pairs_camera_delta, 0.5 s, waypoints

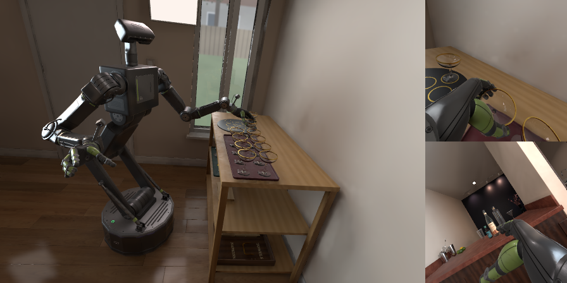R -361 72 615, 79 42 -44, -45 -8 -89, 96, tips 15 -12 123, 21 106 124, 4 106 125, -13 107 122, -28 104 102. L 260 -129 1381, 50 84 -21, -69 24 -68, 80, tips 14 1 125, 21 -98 125, 4 -91 125, -12 -90 122, -28 -92 108. Base. Camera 1386, 9 -90 -42

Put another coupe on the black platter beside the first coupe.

R: position x=+0 y=+0 z=+0 | L: position x=-14 y=-49 z=+60 rotation rx=+1.6 ry=-15.1 rz=-6.9 grip=-15 thumb thumb_x=+2 thumb_y=-25 thumb_z=+0 index index_x=-1 index_y=+13 index_z=+2 middle middle_x=+0 middle_y=+8 middle_z=-1 ring ring_x=+0 ring_y=+0 ring_z=+0 little little_x=+0 little_y=+0 little_z=+0 | base forward=+0 left=+0 turn_left=+0.0
